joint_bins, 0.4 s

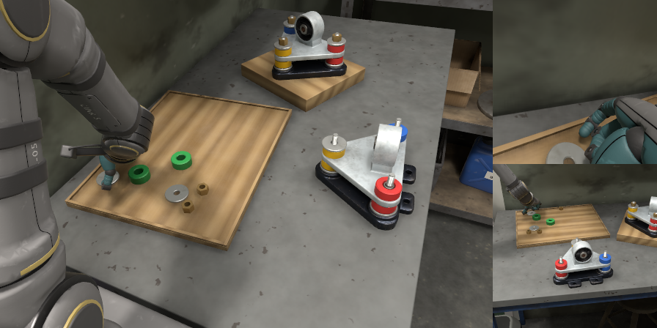R joints -15 18 7 131 95 27 -96, 370 244 22, -25 32 -91, 79 61 0, 32, tips 13 8 91, 13 70 92, 5 36 62. Torso joints 531. Base. Camera 12 -246 516, 66 34 -67, 41 -91 -6

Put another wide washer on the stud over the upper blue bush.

128 130 128 128 133 128 122 102 128 128 128 128 128 128 128 128 128 128 128 128 128
